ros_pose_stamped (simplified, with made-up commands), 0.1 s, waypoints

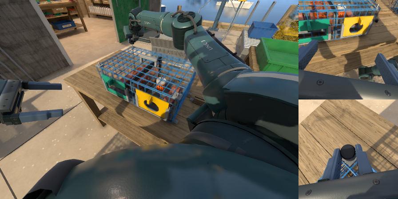R 761 -425 248, 68 -19 -71, -26 -96 0, 27. L 424 40 271, -11 -89 -44, -99 13 -2, 110. Base. Head -38 48. Camera 91 -49 497, 53 -41 -74, -62 -79 0
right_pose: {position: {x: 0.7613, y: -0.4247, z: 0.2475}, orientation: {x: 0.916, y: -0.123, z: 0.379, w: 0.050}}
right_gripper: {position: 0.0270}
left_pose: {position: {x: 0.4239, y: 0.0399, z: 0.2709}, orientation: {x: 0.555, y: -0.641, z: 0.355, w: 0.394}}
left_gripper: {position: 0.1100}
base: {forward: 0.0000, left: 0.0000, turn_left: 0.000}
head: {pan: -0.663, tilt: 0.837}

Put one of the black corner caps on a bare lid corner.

right_pose: {position: {x: 0.7630, y: -0.4241, z: 0.2399}, orientation: {x: 0.915, y: -0.122, z: 0.381, w: 0.052}}
right_gripper: {position: 0.0178}
left_pose: {position: {x: 0.4240, y: 0.0400, z: 0.2709}, orientation: {x: 0.555, y: -0.641, z: 0.355, w: 0.394}}
base: {forward: -0.0003, left: -0.0001, turn_left: 0.000}
head: {pan: -0.657, tilt: 0.834}
